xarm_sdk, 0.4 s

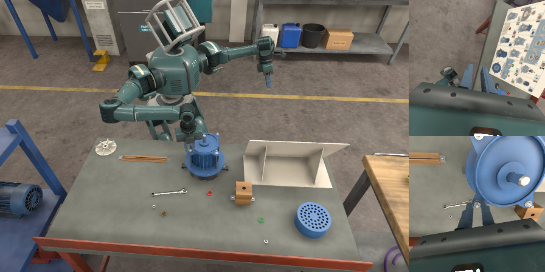R 451 -200 965, 0 0 -100, 45 89 0, 19. L 416 311 1087, 26 6 -96, 76 -63 17, 19. Base. Camera 1162 -620 1839, -59 42 -69, 59 81 -1
right.set_servo_cartesian([451.1, -199.7, 965.4, -179.8, 0.3, 153.2])
right.set_gripper_position(145)
left.set_servo_cartesian([415.9, 311.2, 1087.3, 170.2, -12.4, 52.6])
left.set_gripper_position(146)
base.move(0.0, 0.0, 0.0)

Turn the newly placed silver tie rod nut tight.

right.set_servo_cartesian([451.3, -199.8, 962.7, -179.4, 0.1, 186.0])
right.set_gripper_position(122)
left.set_servo_cartesian([416.0, 311.2, 1087.3, 170.2, -12.4, 52.6])
base.move(-0.1, 0.0, 0.0)
